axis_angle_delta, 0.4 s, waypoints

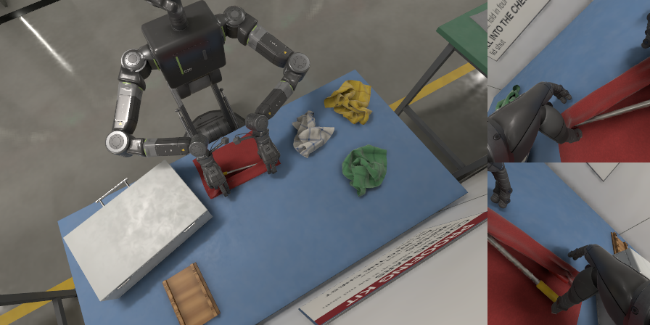R 538 -132 883, 0 0 -100, 100 1 0, 96, tips 15 -12 123, 24 104 125, 6 106 125, -10 40 66, -21 39 60. L 557 81 880, 0 0 -100, -100 -1 0, 66, tips 15 -7 124, 24 -87 126, 6 -87 126, -10 -40 66, -21 -39 60. Base. Camera 951 -155 2019, -36 12 -92, 46 88 -6

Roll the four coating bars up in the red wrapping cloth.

right position: 0.1 0.0 -1.6; rotation: 0.69 0.61 0.39 0.1; thumb: 0.0 0.2 0.1; index: 0.0 -0.1 0.0; middle: 0.0 -0.2 0.0; ring: 0.0 0.0 0.0; little: 0.0 0.0 0.0
left position: 0.0 0.0 -1.3; gripper: 6.3; thumb: 0.0 -0.2 0.0; index: 0.0 0.0 0.0; middle: 0.0 0.2 0.0; ring: -0.1 0.0 0.0; little: 0.0 0.0 0.0
base: 0.0 0.0 0.0
